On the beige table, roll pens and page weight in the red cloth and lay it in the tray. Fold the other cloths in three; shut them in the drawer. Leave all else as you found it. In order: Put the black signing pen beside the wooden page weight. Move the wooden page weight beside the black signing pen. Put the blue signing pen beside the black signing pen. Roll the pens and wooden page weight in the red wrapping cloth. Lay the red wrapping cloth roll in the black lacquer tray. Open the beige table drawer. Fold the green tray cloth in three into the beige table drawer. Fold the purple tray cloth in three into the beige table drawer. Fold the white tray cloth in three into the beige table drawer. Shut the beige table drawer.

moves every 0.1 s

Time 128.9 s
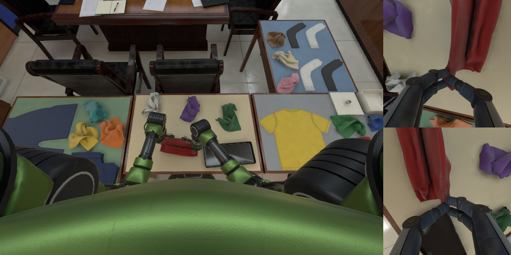C569 R507728313500595530519471594000t500495642i512506644m488507644e558655243 L455729324500596530481529406000t500507643i512494645m488494645e444654241 E500569

R495492484504502500500 L494492485505502501500
R496493485504501500500 L494492486504501500500
R497495489 L495494490503501500500
hold
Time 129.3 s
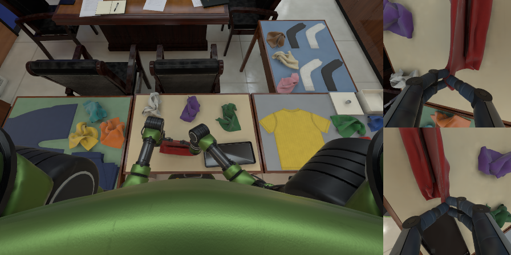C569 R505726309500594534520467592000t500495642i512506644m488507644e561654240 L454726320500594534479533408000t500507643i512494645m488494645e442654234 E500569

hold
hold
hold
hold
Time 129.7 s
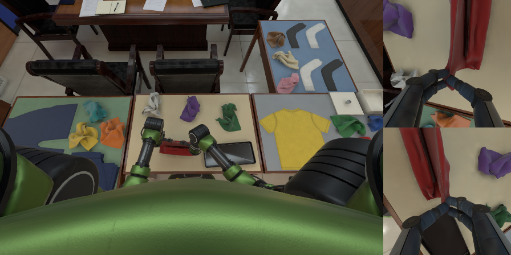C569 R505726309500594534520467592000t500495642i512506644m488507644e562654239 L454726320500594534479533408000t500507643i512494645m488494645e442654233 E500569

R500501494501499500500 L499501492501498500500
R499502489501497499500 L499502485502496499500
R498503485502495498500 L499503479502495498500
R498504484502494498500 L498504476502494498500
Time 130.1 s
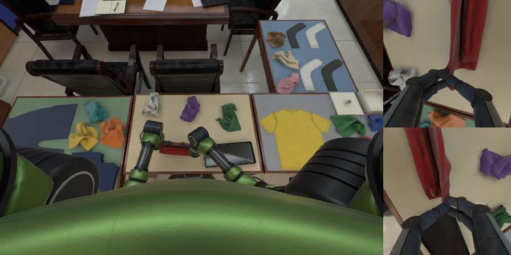C569 R504727306500593536517465592000t500495642i512506644m488507644e563654238 L453727315500593536483535408000t500507643i512494645m488494645e442653229 E500569

R498504484502494498500 L498504476502494498500
R498504484502495498500 L498505476502494498500
R498507485502496498500 L499507477
R499510485502498499500 L500509478502498499500
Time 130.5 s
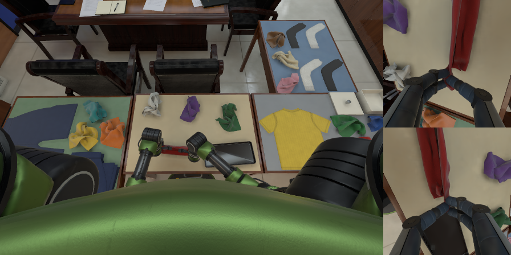C569 R504729301500593538511462592000t500495642i512506644m488507644e566654237 L453729308500593537489537408000t500507643i512494645m488494645e440651222 E500569

R500512485 L500511477
R500513485502500500500 L500512478502500500500
R500513485502500500500 L500513477502500500500
R500513485 L500514478502500500500
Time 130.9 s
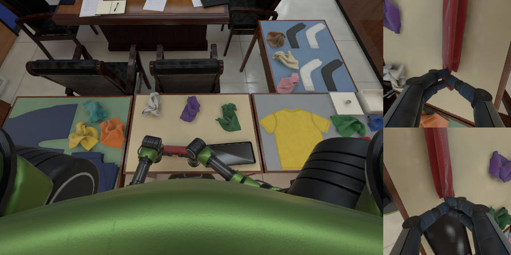C569 R504733297500592540510460591000t500495642i512506644m488507644e568653236 L453733301500592539490539409000t500507643i512494645m488494645e438649215 E500569

R501514486 L500514481
R501516487 L500516484500500500500
R500517488499500501500 L500516488499500500500
R500517489498500500500 L500517488498500500500
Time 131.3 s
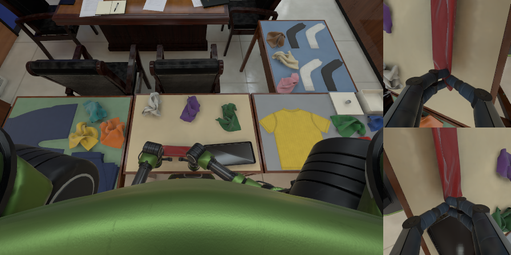C569 R504738292500592540511461591000t500495642i512506644m488507644e570653236 L453738296500592540490539409000t500507643i512494645m488494645e437647212 E500569

R500517489 L500517489498500500500
R500517489497500500500 L500518489497500500500
R500517491495500500500 L500517491495500500500
R500517493492500500500 L501517493493500500500
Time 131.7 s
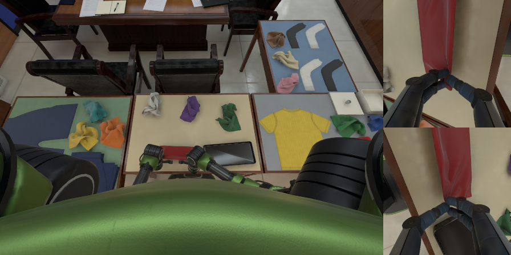C569 R504744289500593536510464593000t500495642i512506644m488507644e569653237 L453744293500593536490536407000t500507643i512494645m488494645e436648213 E500569

R500517495491500500500 L501517495491500500500
R501517496490500501500 L500517496490500500500
R500517496490500501500 L500517496490500500500
R501516496490500500500 L500516496490500500500
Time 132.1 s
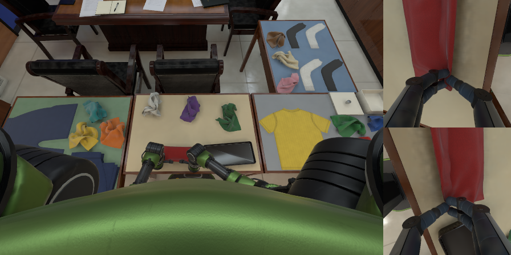C569 R504750287500597525511475596000t500495642i512506644m488507644e565654239 L453750291500597526490525404000t500507643i512494645m488494645e438650219 E500569

R500511497493500500500 L500511497
R500506498 L500506497496500500500
hold
hold
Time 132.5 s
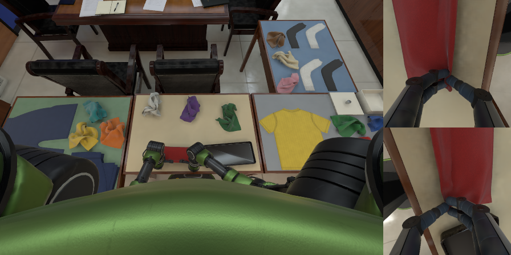C569 R504752287500598521511479597000t500495642i512506644m488507644e562654241 L453752290500598521490521403000t500507643i512494645m488494645e440651222 E500569

hold
hold
R500502500494500500500 L500502500494500500500
R500504500489500500500t500505498 L500503501489500500500
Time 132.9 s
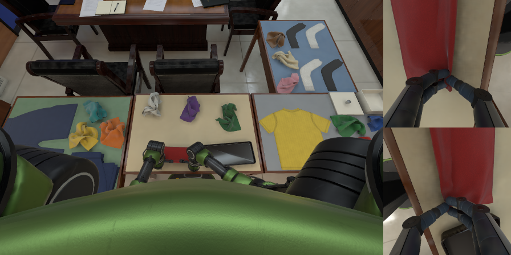C569 R504752287500598518511482598000t500495642i512506644m488507644e562654242 L453752290500598518490518402000t500507643i512494645m488494645e440651223 E500569

R500503501490500500500t500501500i500499500m500499500 L500503502490500500500t500497499i500502499m500502499
Rt500493502i500505501m500505501 Lt500505501i500494500m500494500
Rt500488503i500510502m500510502 Lt500511502i500489501m500489501
Rt500488503i500510502 L501500498499500500500t500511503i500489502m500489502
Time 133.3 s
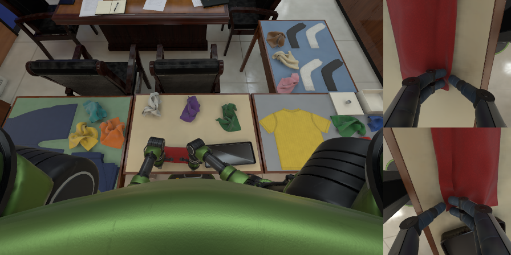C569 R504753286500599511511489599009t500486645i512512646m488513646e559655243 L453753290500599511490511401009t500514644i512488646m488488645e441653228 E500569

Lt500507502
Li500497501m500497501
Rt500499500 Lt500501500
hold
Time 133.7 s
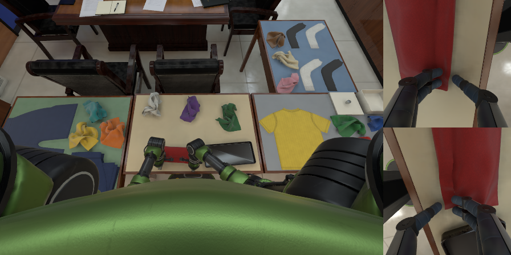C569 R504753287500599511511489599018t500482646i512517647m488516646e559655244 L453753290500599511490510401018t500518646i512483647m488483647e441653228 E500569

hold
R500499500499499500500t500496500i500504500m500505500 L500498500t500504500i500496500m500496500
R500493500498497500500t500492500i500508500m500509500 L500493501499500500500t500508500i500492500m500492500
R500487502497494500500 L500486502497500500500
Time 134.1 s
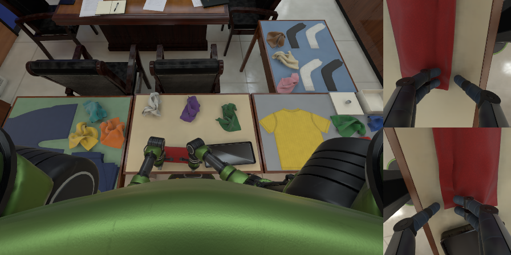C569 R504752287500600509509491599029t500476646i512521647m488522646e558655244 L453752290500600510490510401028t500523646i512478647m488478647e441653228 E500569

R500483505496492499500i500505500 L499483505496500500500
R499484509496491499500 L499484508495500500500
R499488514496491499500 L499489513495500500500
R499494518495490499500 L499494518495500500500
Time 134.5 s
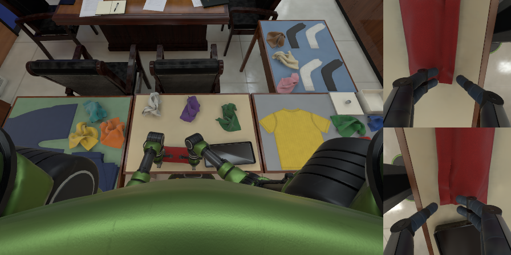C569 R503747290500600505499495600034t500474646i512525647m488525646e556655246 L453747293500600505490505401034t500526646i512475647m488475647e442653231 E500569

R499499521495490499500 L498499521496500500500
R499503522496490500500 L498503521496500500500
R499507517497493500500 L498507516
R500510512 L499510511
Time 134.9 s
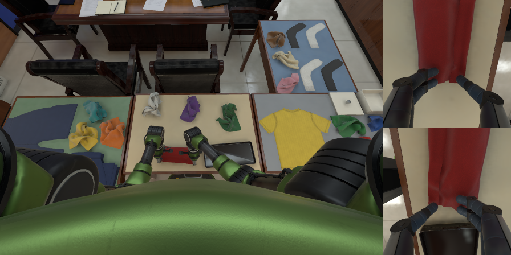C569 R503749296500600500489500599035t500474646i512525647m488525646e551654253 L452749299500600500490500401034t500526646i512475647m488475647e444654239 E500569

R500512506 L500512506
R500513502 L500513502
R500512500 L500512500
R500510500 L500510499
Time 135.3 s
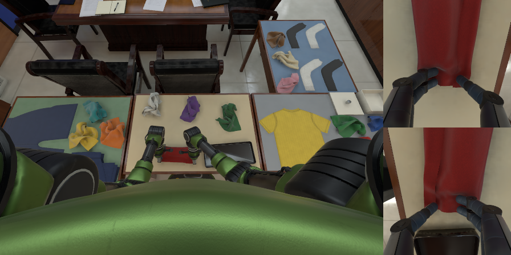C569 R503753298500600500488500599034t500474646i512525647m488525646e548654257 L452753301500600500490500401033t500526646i512476647m488475647e444655243 E500569

R500507499
L501504499i500499500
hold
Li500498501
Ri500502501m500500501 Li500497501m500499500
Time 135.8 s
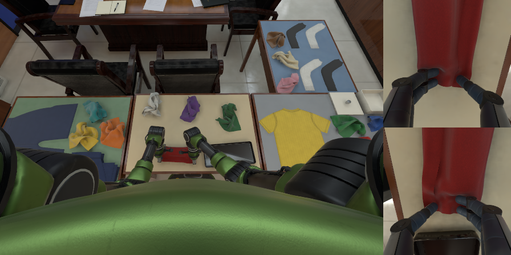C569 R503754298500600501488499599034t500474646i512524646m488525646e547654258 L452754301500600501490501401033t500526646i512477645m488476646e444655244 E500569

Li500497502
R501502498t500497500i500505501m500503501 L500502498t500503500i500494502m500496500
R501502497501500500500i500506501m500504501 L500502497500500500500i500493502m500495500
R501502495t500495500i500509501m500507501 L500502496501500500500t500505500i500489502m500492500
R502502495i500509501m500508501 L500502495i500489502
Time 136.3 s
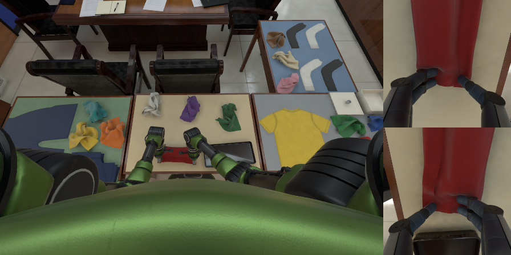C569 R503754298500600502488498599039t500471646i512527646m488527646e548654257 L452754301500600502490502401039t500529646i512474646m488472646e444655243 E500569

R501502495t500494500i500511501m500510501 L500502495t500505500i500487502m500492501
R501502495i500510501m500509501 L500502495t500505500i500488502m500493501
R501502496t500492500i500511500m500510500 L500502496t500507500i500486501m500492500
R501502496i500510500m500509500 L500502496t500506500
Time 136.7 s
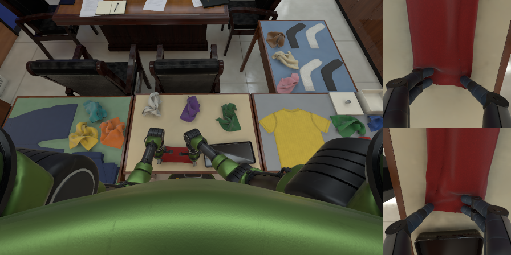C569 R503754296500600502488498599052t500465645i512535647m488535647e549654256 L452754299501600502490502401053t500534645i512466647m488464647e444655242 E500569

R501502496t500492500i500511500m500510500 L500502496t500508500i500486500m500493500
R501502496t500493500m500508500 L500502496t500507500m500495500
R501502496t500492500i500510500m500509500 L500502496t500509500i500488500m500494500
R501502496t500493500m500508500 L500502496m500495500
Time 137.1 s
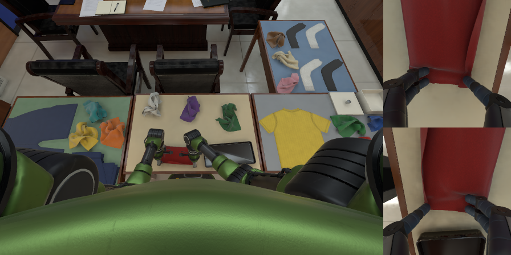C569 R503754295500600502488498599067t500458645i512542646m488542646e549654255 L451754298500600502490502401065t500540645i512458646m488458646e444654240 E500569

R501502495t500491500i500509500m500509500 L500502495t500511500i500488500m500493500
R501501495 L500501495t500503500
R501501495t500491500i500509500m500508500 L500501495t500501500i500492500m500494500
R501501496t500501500i500503500m500503500 L500501496t500499500i500495500
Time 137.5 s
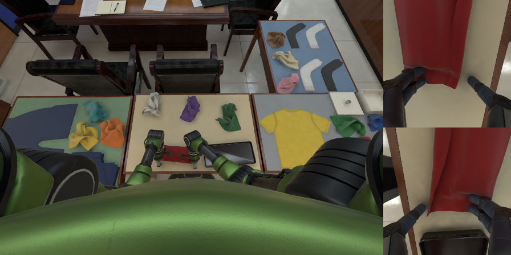C569 R503754293500600502488498599083t500449645i512550646m488550646e550654254 L451754297500600502490502401081t500548645i512448646m488451646e444654239 E500569

R501501496t500502500i500502500m500502500 L500501496t500502500i500494499m500495499
R501501496i500499500m500499500 L500501496i500497499
R501501496t500498500m500499500 L500501496t500505500i500496499m500496499
R501501495 L500501495t500506500i500498500m500497500
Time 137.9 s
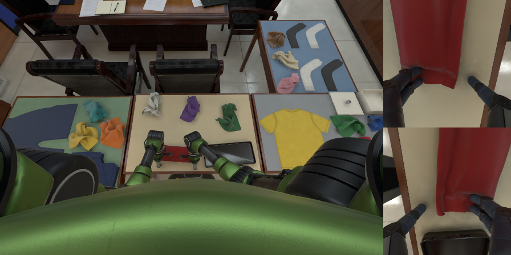C569 R503754292500600502488498599084t500451645i512551646m488552646e551654253 L451754295500600502490502401086t500549645i512444646m488446646e444654238 E500569

R501501494t500495500i500502500m500502500 L500501495t500509500i500496500m500499501
R501501494i500503501m500502501 L500500495i500498500m500501501
R501501495t500496500 L500500495t500506500i500499501
Lt500501500i500501501m500503501
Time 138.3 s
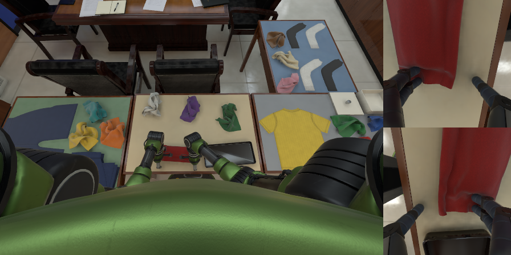C569 R504754291500600502488498599092t500446645i512554647m488555646e551654252 L451754294500600502490502401097t500557645i512441646m488444646e443654237 E500569

Rt500499500 Lt500498500i500503501m500504501
R501501498t500501500m500497501 Lt500496500i500504501
Rt500501500 L500501499i500504501
Ri500498500 Li500505500m500503500
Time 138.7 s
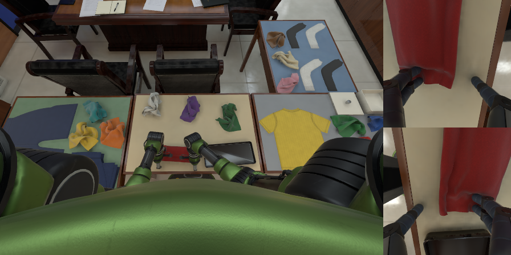C569 R504754291500600502488498599092t500446645i512555647m488555647e551655252 L451754294500600502490502401093t500555645i512443647m488446647e443654236 E500569

R501500498m500496500 L500500499
R501494498 L500494499i500505500
R500487499t500505500i500496500m500496500 L499487499t500495500i500505500m500505500
R498481501500501500500i500495500m500495500 L494480503500497500500t500488500i500511500m500512500
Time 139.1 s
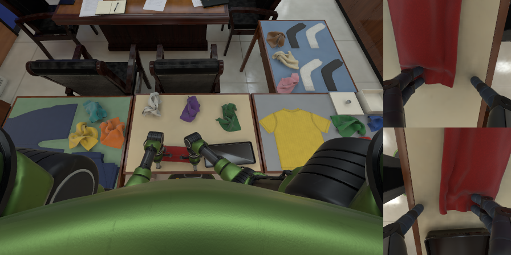C569 R504752291500600502488498599089t500447645i512553647m488552647e552655251 L451753294500600502490502401087t500553645i512448647m488449647e443654235 E500569

R496478503501502500500t500505500i500495500m500495500 L488477507502494500500t500488500i500512500m500512500
R493479505501504500500t500504500i500495500m500495500 L482477510503492500500t500499500i500501500m500501500
R490481507501504500500t500504500i500498500m500498500 L478479512503491500500t500495500i500504500m500504500
R484485510501503500500t500508500i500495500m500495500 L475482514502489500500t500496500i500504500m500504500
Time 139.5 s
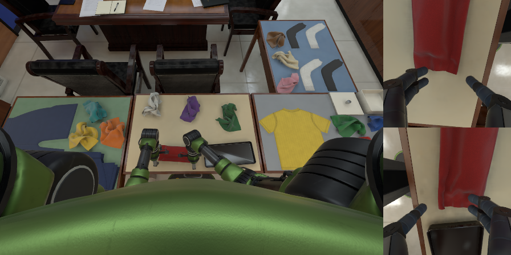C569 R502746292500600503491497600078t500453645i512547647m488547647e553655250 L446745297500600504497505400071t500545646i512456647m488457647e444654233 E500569

R478489513t500500501i500499500m500499500 L472486517501487500500
R474493515t500498500 L470489520500486500500i500502500m500502500
R471497516500501500500 L468492522500485500500t500492499i500505499m500505499
R470499515500503500500 L467493523500485500500t500497500i500502500m500502500
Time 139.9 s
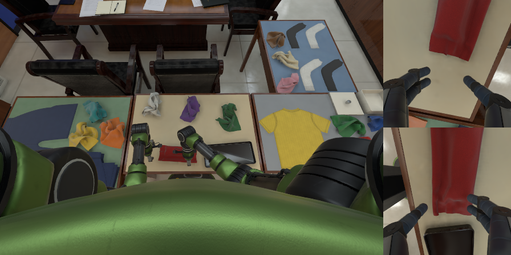C569 R494743297500600503493497600075t500453646i512546647m488546647e548654255 L437741303500600505513505401060t500538645i512461646m488462646e446654238 E500569

R471501514499505500500 L467494522500485500500t500501500m500499500
R471503513498506500500 L467493521500485500500m500498500
R472504512498507500500 L467493521500485500500m500499500
R472504512498507500500 L467493522500485499500
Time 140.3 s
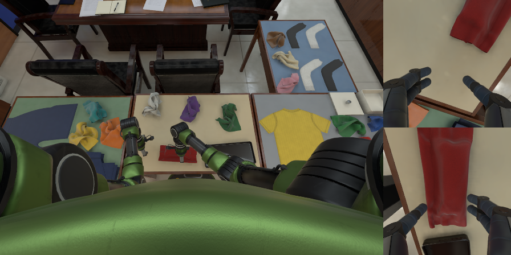C569 R484744302501600502499498600076t500453645i512546647m488546647e540652263 L426739310500600505530505405060t500539645i512462646m488462646e445655246 E500569

R474504511498507501500 L469495521500486500500
R482502508 L478496515501489500500
R491501504 L488498507
hold
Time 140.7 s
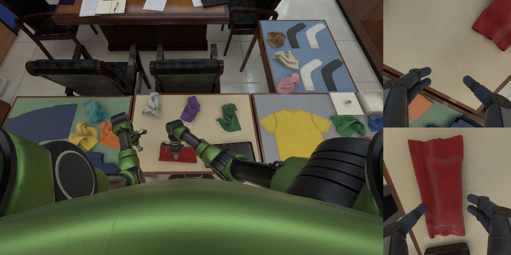C569 R478745304500600500505500600076t500453645i512546647m488546647e534649268 L418738316500600506542505409060t500539645i512462646m488462646e443654253 E500569

hold
hold
hold
hold
